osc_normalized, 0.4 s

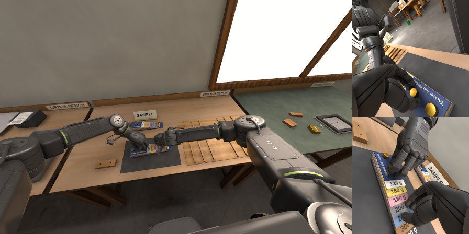R 507 14 28, 2 2 -100, 84 55 2, 14, tips 13 26 105, 18 52 105, 4 53 105, -11 54 102, -23 55 92. L 503 119 44, 0 0 -100, 34 94 0, 25, tips 13 -21 104, 20 -58 105, 5 -58 105, -9 -33 55, -18 -32 50. Base. Camera 131 -14 627, 70 -12 -70, -17 -98 0

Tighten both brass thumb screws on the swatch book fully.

[0.000, 0.000, 0.000, 0.000, 0.000, 0.000, 0.53, 0.000, 0.000, 0.000, 0.000, 0.000, 0.000, 0.000, 0.000, 0.000, 0.000, 0.000, 0.000, 0.000, 0.000, 0.000, -0.002, -0.002, 0.000, 0.013, -0.005, 0.825, 0.39, 0.000, 0.000, 0.000, 0.000, 0.000, 0.000, 0.000, 0.000, 0.000, 0.000, -0.007, 0.004, 0.000, 0.000, 0.000, 0.000, 0.000, 0.000]
